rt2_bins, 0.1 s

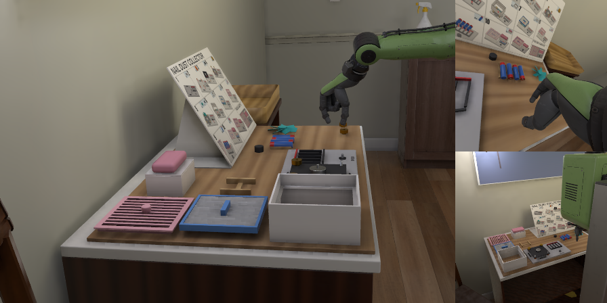R 462 -388 863, -6 2 -100, 73 -68 -6, 21, tips 15 22 124, 15 72 125, 6 43 74, -10 41 66. Base. Camera 571 1081 1238, 13 -95 -30, -99 -12 -6

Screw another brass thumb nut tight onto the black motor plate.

0 122 114 125 127 127 119 198 128 128 128 128 128 128 128 128 128 128 128 128 128 128 128
